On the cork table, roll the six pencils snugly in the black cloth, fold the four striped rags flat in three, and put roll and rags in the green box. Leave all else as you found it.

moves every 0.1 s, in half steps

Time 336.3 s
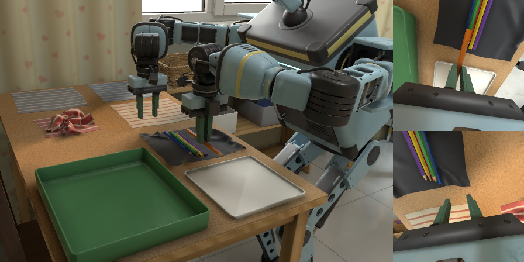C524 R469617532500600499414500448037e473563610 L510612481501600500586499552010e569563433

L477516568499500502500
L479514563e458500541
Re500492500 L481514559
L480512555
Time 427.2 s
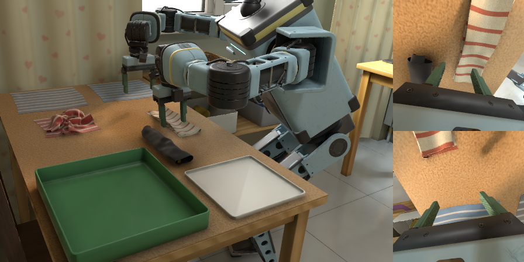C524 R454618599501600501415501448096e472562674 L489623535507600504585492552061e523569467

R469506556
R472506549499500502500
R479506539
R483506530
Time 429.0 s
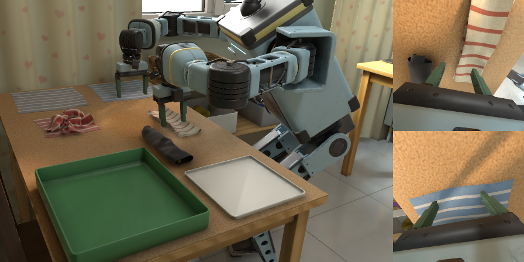C524 R445629616500600501414501448099e476568686 L489623535507600503585492552061e523569467

R500510500
R500508500
R500506500
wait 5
R501504498
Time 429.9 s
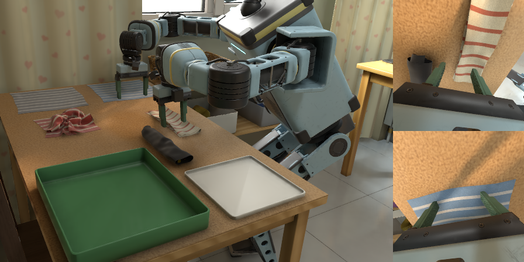C524 R445630616500600501414501448099e476569686 L489623535507600503585493552061e523569467

R502504495
R507504490
R511504485
R512504483
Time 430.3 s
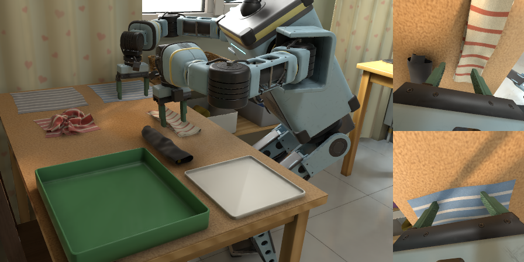C524 R446630614500600501414501448099e476569685 L489623535507600503585492552061e523569467

R512504481
R513506480
R514506478
R516504474
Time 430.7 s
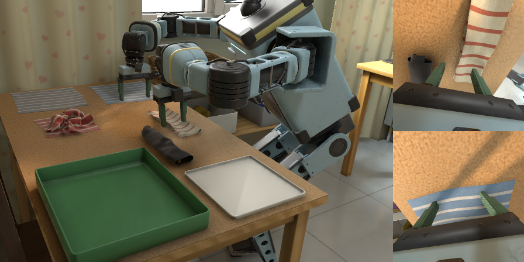C524 R448630610500600501414501448099e475569682 L489623535507600503585493552061e523569467

R516504472
R517506470
R519506471
R520504469
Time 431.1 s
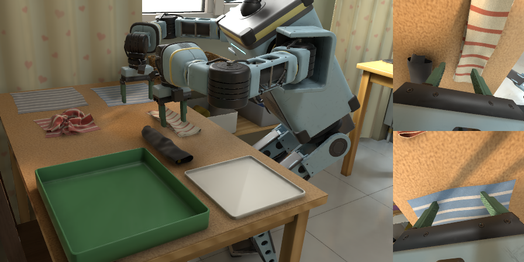C524 R451630605500600501414501449099e473569678 L489623535507600503585493552061e523569467

R521506468
R520506469
R520504469
R519506471
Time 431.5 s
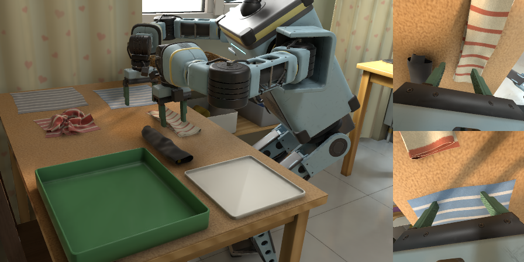C524 R455630598500600501414501448099e472570673 L489623535507600503585493552061e523569467

R519504471
R518504473
R516506472
R515506476
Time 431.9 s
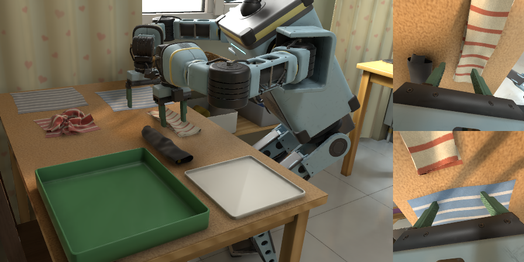C524 R459630592500600501414500448099e471570668 L489623535507600503585493552061e523569467

R514504478
R513504480
R512506483
R511504485
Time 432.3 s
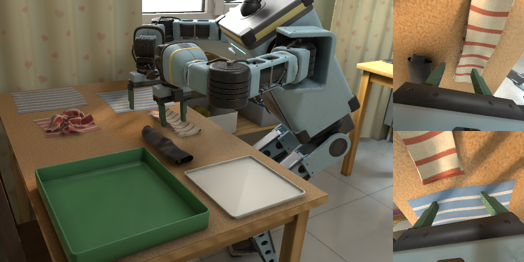C524 R461630589500600501414500448099e470571665 L489623535507600503585493552061e523569467

R510504487
R506504492
hold
hold
hold
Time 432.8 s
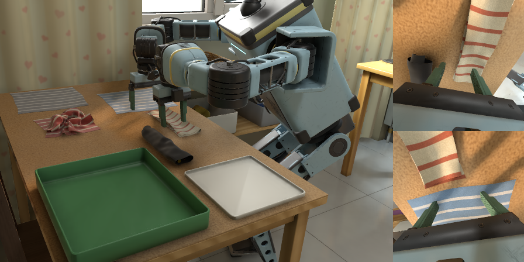C524 R462630587500600501414500448099e470571664 L489623535507600503585493552061e523569467

R503494499 L498490504499500502500
R502482501 L496480509498500504500
R499474502 L494476515498500504500
R497476503 L494478519498500504500
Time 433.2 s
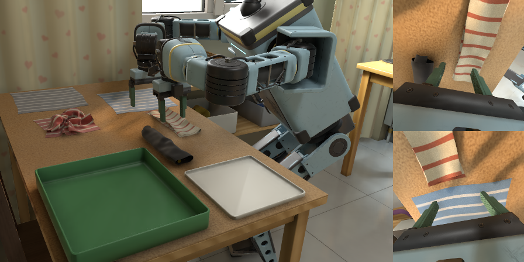C524 R462626587500600501414501448099e470570664 L488619537504600502585495552061e521567468

R496482505 L493484521
R497486507500500500497 L491490525497500501500
R496488509 L489496530497500501500
R494492515498500499495 L488500538499500502497
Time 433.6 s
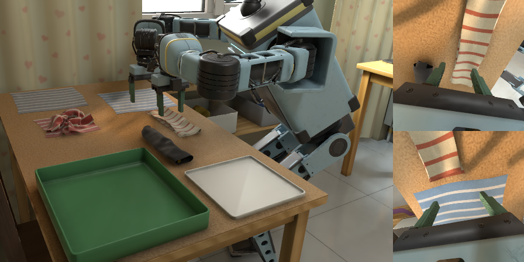C524 R461623589500600501414501448091e470568665 L486617543503600501585497552061e517566472

R491496525 L483500549499500502500
R491496535500500500491 L479500558499500502495
R489496545 L477502568499500502500e457494558
R487496549500500500490 L476504575499500502497e456492566
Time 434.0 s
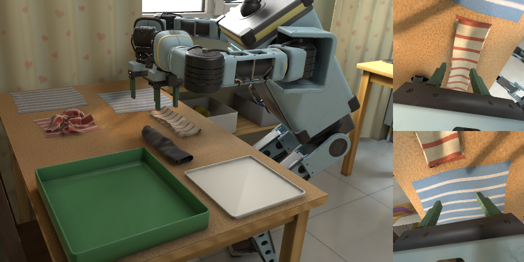C524 R459622597500600500414501448075e472568672 L481617557502600500585498552052e508565483

R486496553 L475502578
R484496556501500498490e515492550 L473502582501500503497
R484498556 L473502582500500504500
R486498557500500500491 L474504580
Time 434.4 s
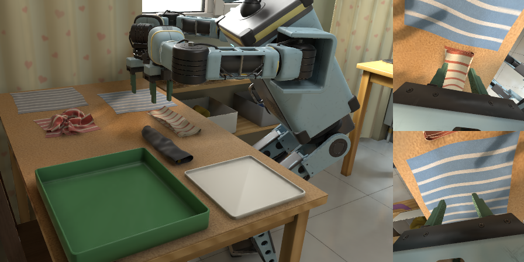C524 R456622609501600500414501448055e475567682 L475618574501600500585500552049e500565499

R487498555 L475504577
R488498552500500500493 L478504571499500502496
R491500546 L479504563
R491500540 L483504554e491496555
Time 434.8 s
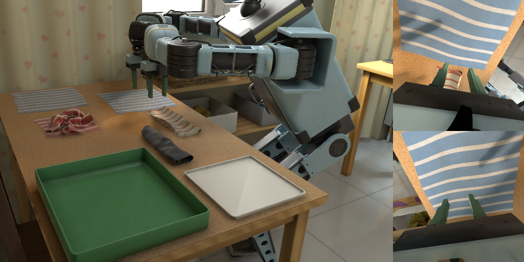C524 R454621619501600500414501448046e479567692 L471619588500600499585500552045e495566516

R493498530 L488504543
R495500522 L491506531
R498506514 L496510520
R499510508500500500497 L496514514
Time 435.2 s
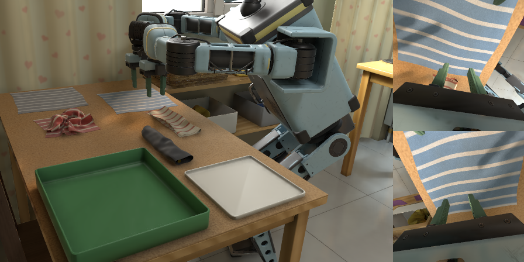C524 R453622624501600500414501448046e481567696 L469620595500600499585501552045e495566523

R499516506500500500497 L497520512
R499522506 L500524509
R499526506 L499526506
R500526504 L499524506
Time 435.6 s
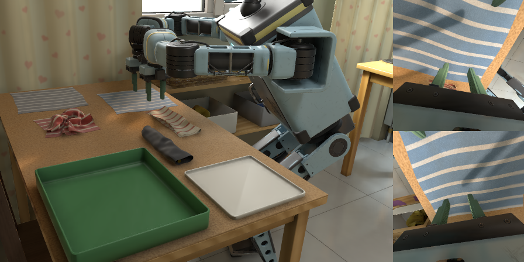C524 R452627625501600500414501448043e482570697 L468625597500600499585501552045e494569525

R501520503 L499520506
R499512502 L500514504
R500506500
R500502500
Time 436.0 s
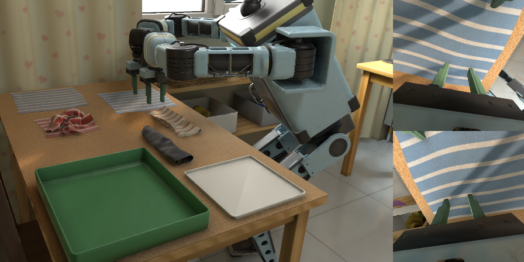C524 R453629626501600500414501448043e482571697 L468628598500600499585501552045e494571526

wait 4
L499500497
hold
L500500500
hold
hold
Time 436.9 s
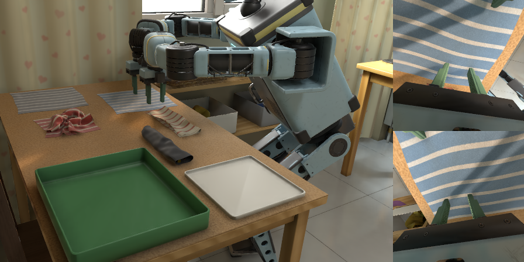C524 R452629626501600500414501448043e482571697 L468628598500600499585501552045e494571526

hold
R498506499 L498504499
R496510498 L496508498
R498510499 L498510499
R498508499 L500508500
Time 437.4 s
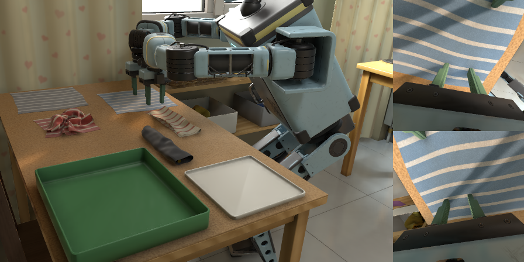C524 R452630626501600500414501448043e482571697 L468629597500600499585501552045e494571526

L500508500
L500508500500502500497
hold
L499508497500500500500
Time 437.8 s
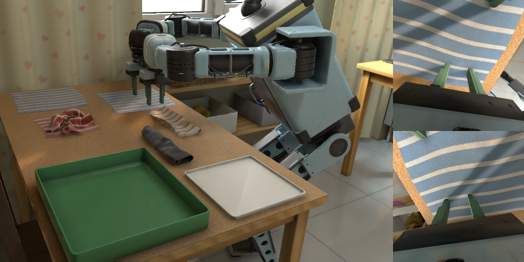C524 R452630626501600500414501448043e482572697 L468629598500600500586500552042e495571526

L499508497
R500506500
hold
L499506497498500499503
hold
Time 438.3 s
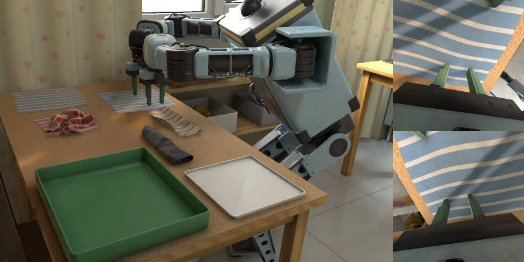C524 R452630626501600500414501448043e482572697 L468629597500600500586500552045e495572525

hold
L500506500500500500497
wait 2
L500508500500500500496
L500508500500500500510
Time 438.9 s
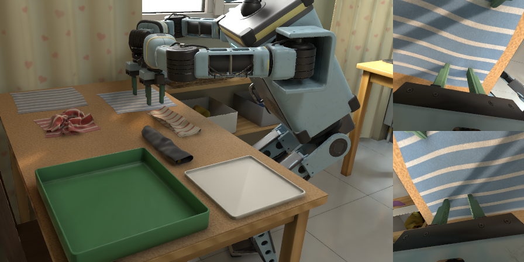C524 R452630626501600500414501448043e482572697 L468629597500600500585500552041e495572525

L499508497498500499503
R498508499
L500506500
L500508500
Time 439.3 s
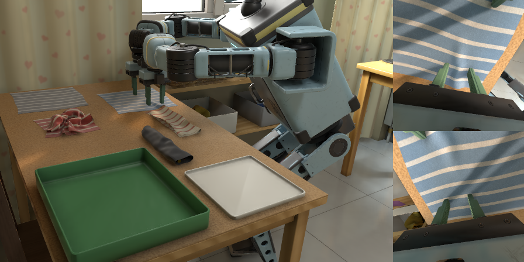C524 R452630626501600500414501448043e482572697 L468629597500600500585500552045e495572526

R500506500
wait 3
R498506499500500500495 L500508500500500500494
hold
R500508500
L499506497
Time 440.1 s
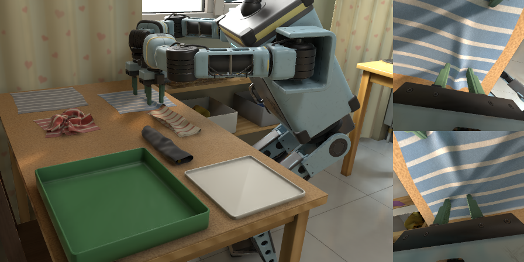C524 R452630625501600500414501448038e482572697 L468629597500600500585500552039e495572526

R500508500498500499494 L499506497500500500494
R500506500 L498508499
hold
hold
